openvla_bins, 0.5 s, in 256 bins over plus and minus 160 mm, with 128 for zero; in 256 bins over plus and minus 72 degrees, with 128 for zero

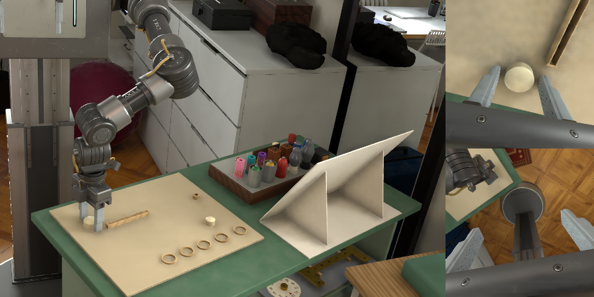R -433 -272 1320, -12 88 46, -93 6 -36, 110. L -342 187 1522, -12 88 46, 70 40 -59, 54. Base. Camera 925, 12 -88 -46

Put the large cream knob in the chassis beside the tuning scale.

128 128 128 128 128 128 255 128 128 128 128 127 128 4 128 128 128
